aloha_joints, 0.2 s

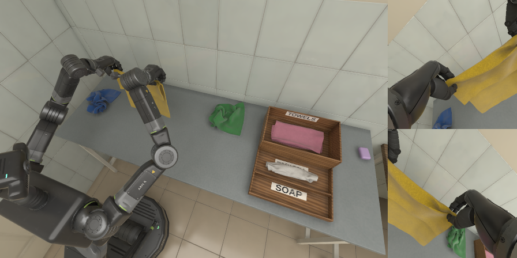R joints 105 24 -50 72 52 -90 29, 642 -159 402, 28 4 -96, 95 10 28, 5, tips 16 39 123, 21 59 126, 4 58 125, -13 53 122, -27 55 109. L joints 105 9 -48 67 41 -94 36, 638 51 403, 28 -4 -96, -96 7 -28, 4, tips 16 -42 121, 21 -60 125, 4 -61 125, -13 -57 122, -27 -59 109. Torso joints 255. Base. Camera 107 -609 1010, 48 25 -84, 36 -93 -7
[1.824, 0.150, -0.832, 1.163, 0.716, -1.639, 0.632, 0.04, 0.016, -0.042, 0.121, 0.021, -0.060, 0.125, 0.004, -0.061, 0.125, -0.013, -0.057, 0.122, -0.027, -0.059, 0.109, 1.827, 0.423, -0.879, 1.252, 0.916, -1.565, 0.514, 0.05, 0.016, 0.039, 0.123, 0.021, 0.059, 0.126, 0.004, 0.058, 0.125, -0.013, 0.053, 0.122, -0.027, 0.055, 0.109, 0.255, 0.000, 0.000, 0.000]

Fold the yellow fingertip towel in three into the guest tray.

[1.824, 0.149, -0.833, 1.162, 0.715, -1.639, 0.632, 0.00, 0.016, -0.050, 0.119, 0.020, -0.053, 0.122, 0.004, -0.058, 0.123, -0.013, -0.057, 0.122, -0.027, -0.060, 0.109, 1.827, 0.424, -0.879, 1.253, 0.916, -1.564, 0.514, 0.00, 0.017, 0.052, 0.118, 0.020, 0.049, 0.122, 0.004, 0.055, 0.124, -0.013, 0.053, 0.122, -0.027, 0.055, 0.109, 0.255, 0.005, -0.048, 0.003]
